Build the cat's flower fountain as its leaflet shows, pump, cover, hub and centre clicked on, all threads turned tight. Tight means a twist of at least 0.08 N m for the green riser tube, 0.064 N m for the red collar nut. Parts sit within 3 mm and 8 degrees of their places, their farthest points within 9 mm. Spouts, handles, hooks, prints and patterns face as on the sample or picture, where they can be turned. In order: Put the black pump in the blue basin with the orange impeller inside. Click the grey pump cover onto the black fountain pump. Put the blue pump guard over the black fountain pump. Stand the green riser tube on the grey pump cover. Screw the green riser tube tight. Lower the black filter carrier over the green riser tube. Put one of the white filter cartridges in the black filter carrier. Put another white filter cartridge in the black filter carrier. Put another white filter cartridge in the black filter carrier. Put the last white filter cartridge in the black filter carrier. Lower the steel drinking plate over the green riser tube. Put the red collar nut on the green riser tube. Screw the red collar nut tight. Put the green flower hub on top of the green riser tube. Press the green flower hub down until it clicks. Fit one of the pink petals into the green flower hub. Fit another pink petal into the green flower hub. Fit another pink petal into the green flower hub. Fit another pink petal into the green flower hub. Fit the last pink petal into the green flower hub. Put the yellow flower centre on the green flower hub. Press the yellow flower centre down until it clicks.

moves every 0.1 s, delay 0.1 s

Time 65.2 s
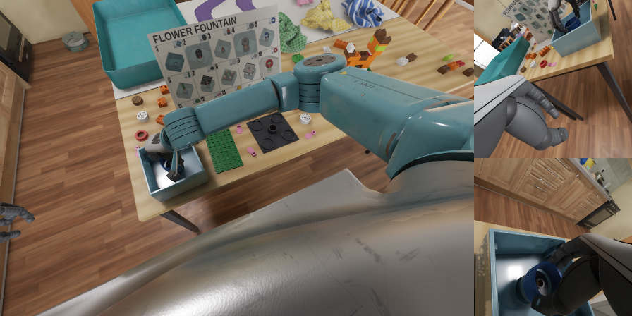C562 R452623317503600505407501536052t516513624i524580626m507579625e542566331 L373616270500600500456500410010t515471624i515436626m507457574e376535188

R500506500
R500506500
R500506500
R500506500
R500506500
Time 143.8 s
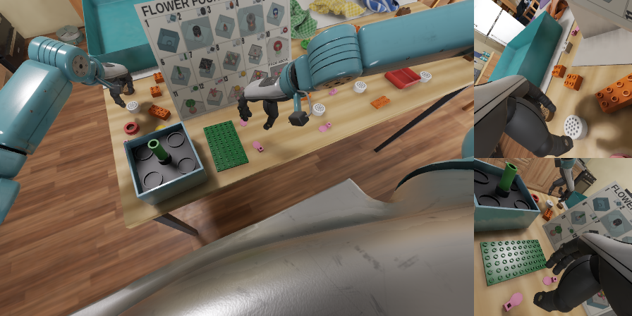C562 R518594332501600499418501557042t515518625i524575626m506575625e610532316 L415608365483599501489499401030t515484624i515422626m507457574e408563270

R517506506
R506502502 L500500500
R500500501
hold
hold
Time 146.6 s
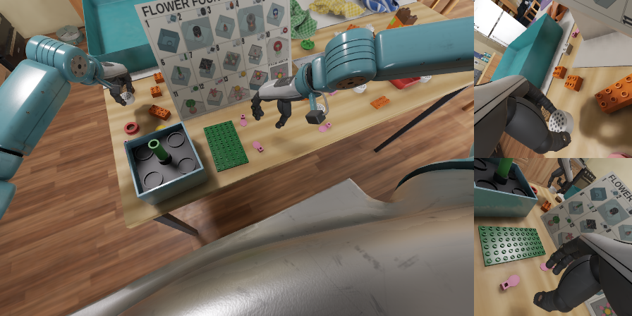C562 R523596334501600499418501558042t515518625i524575626m506575625e614533313 L416602363483598502489500401020t515478624i515429625m507457569e403562267

L520484461499505500500
L522484456499505500500m500500497e478503476
L523486454499506500500e480501477
L524486455499506500500
L525485455499506499500m500499498
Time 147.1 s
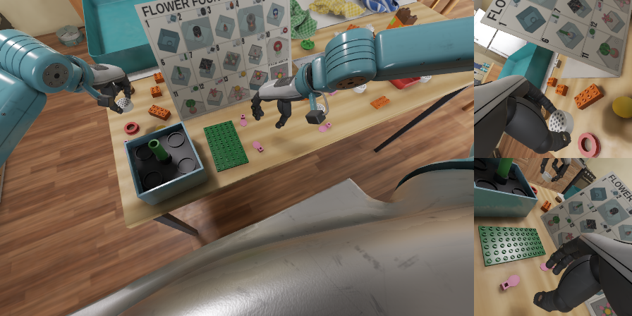C562 R523596334501600499418501558042t515518625i524575626m506575625e614533313 L427593342482598504479500402020t515478624i515429625m507457565e393564255

L524485455499506499500
L523487457499505500500
L521492460499505500500
L517505467499504499500
L513518476499503499500
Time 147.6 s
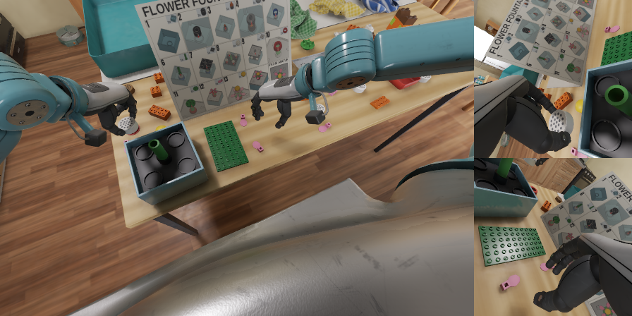C562 R523596334501600499418501558042t515518625i524575626m506575625e614533313 L439587320483598506470500405020t515478624i515429625m507456563e388565247

L507527487
L503527495499501500500
L501518499
L500507500
hold
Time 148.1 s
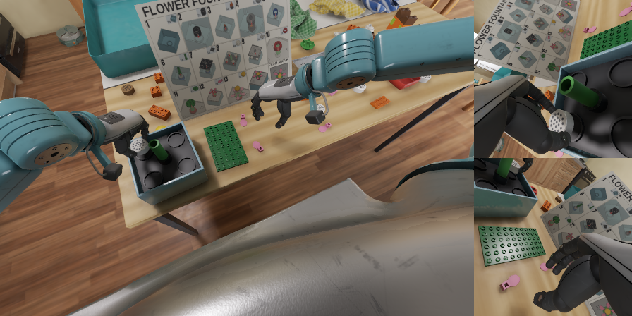C562 R523596334501600499418501558042t515518625i524575626m506575625e614533313 L441598315484599505468499405020t515478624i515429625m507456563e389570243

hold
hold
L500502500499500499500
L500504500498500499500
L499505499498500499500
L499506499498500498500
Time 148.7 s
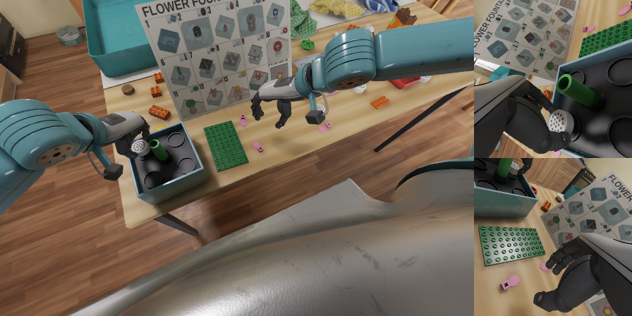C562 R523596334501600499418501558042t515518625i524575626m506575625e614533313 L441599315485599503468498405020t515478624i515429625m507456563e389571243

L499506499
L500505500
L500504500
L501504500
L500503500
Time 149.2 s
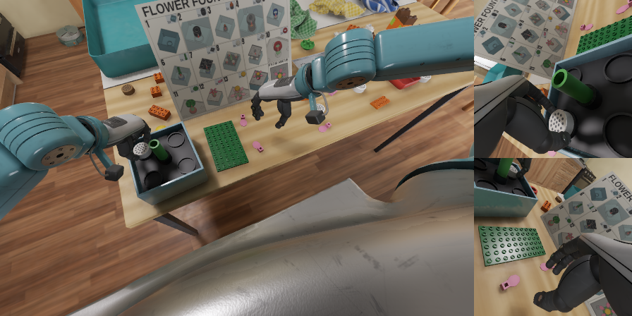C562 R523596334501600499418501558042t515518625i524575626m506575625e614533313 L441601314486599502468497405020t515478624i515429625m507456563e389572241

hold
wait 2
Ri500501500m500499500
Rt499493501i498509501m499490495
Rt499482501i495520501m499477480
Rt500474499i493525499m500471461
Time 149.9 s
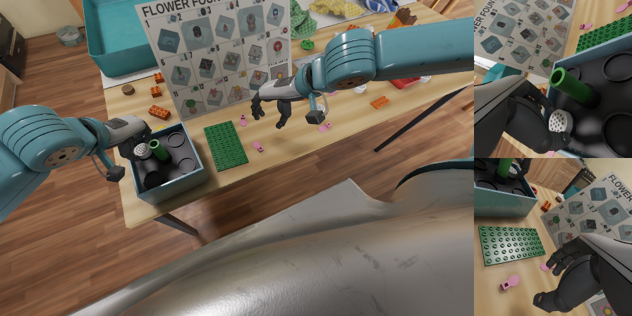C562 R523596334501600499418501558048t515512626i522585627m506564619e614533313 L441602314486599502468497405020t515478624i515429625m507456563e389572241

Rt501476497i494521497m501480456
Ri496511497m501492471
hold
Rm500500496
hold
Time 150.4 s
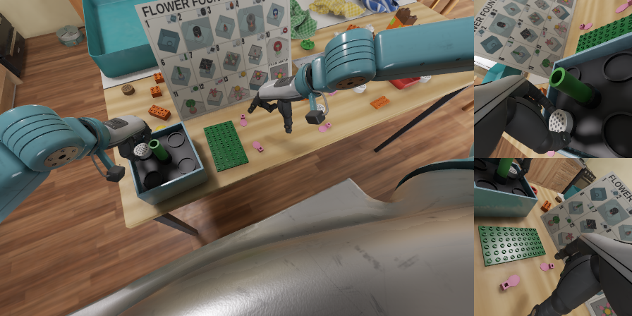C562 R523596334501600499418501558072t516488623i516605624m506544575e614533313 L441602314486599502468497405020t515478624i515429625m507456563e389572241

hold
R510502506499497500500t499510501i499495501 Lt500495499i500505499
R520503513498493501500t499516501i499489501 L500501500t499500500i500501500
R530504520498491502500t500516501i500489501 Lt500501500i500499500
R536504524497489503500t500513500i500488500 L500499500t500502500i500498500
R540505527496488502500t500513500i500488500 L500488500t500502500i500498500
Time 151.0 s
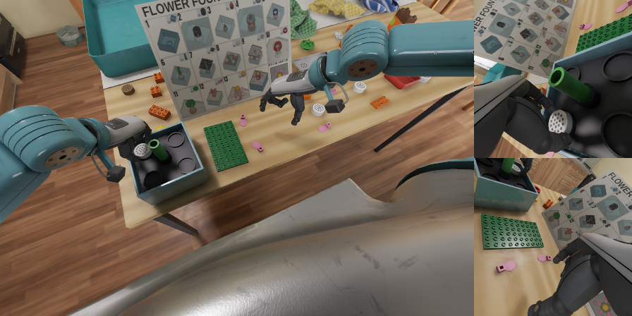C562 R534598341499600495412501547048t515505624i515592625m506544575e620534304 L441602314486599502468497405023t515480624i515428625m507456563e389572241

R541506528496487502500t500507500i500488500 L500477499t500503500i500497500e496487509
R541506527497487502500t500507500i500495500 L497469497i500497500m500501503
R541505527497487502500i500495500 L490469493t500502500i500497500m500500506
R541505527496487501500t500502500 L480476485m500501507
R539505527496487501500t501508499i501490499m500500498 L471485477m500500506
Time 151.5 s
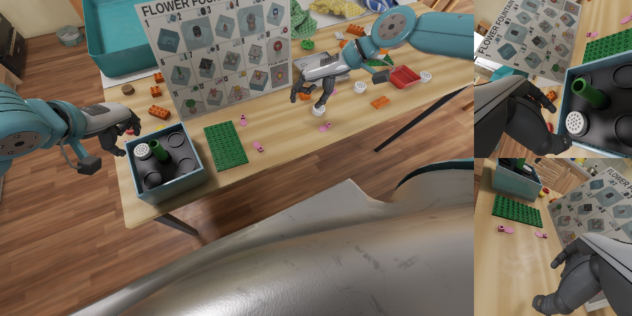C562 R556600355497599488404500526032t515515624i515580625m506544575e622535302 L437588311486599502468498405028t515482624i515424625m507456568e384564241

R536507525497488501500t500499500i500499500m500500499e488496520 L465491472m500500505
R531510521497490500500t500508499i500491499m500500498 L462493470
R522515515498493500500t499497500i499503500m500500501 L460493469t500501500m500500502
R512521508499496500500t500498500 L460493468
R505515503 L461493469
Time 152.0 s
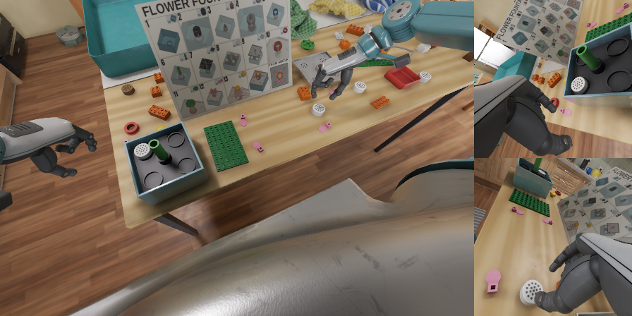C562 R570607364497598482401499511028t515517624i515576625m506544574e615535311 L417584295486599502468498405028t515483624i515424625m507456573e375554214

L463493470m499500501
L468494475
R500500501 L475496481
L486498489
hold
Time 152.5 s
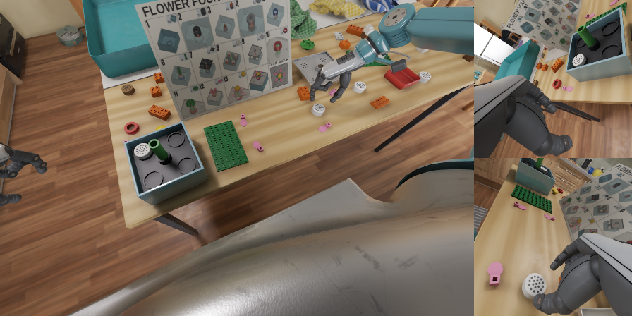C562 R570609365498598483401500511030t515516624i515578625m506544574e615535312 L402581284486599502468498405028t515483624i515423625m506456574e375538193

hold
hold
R499506496
R498513492
R499518493
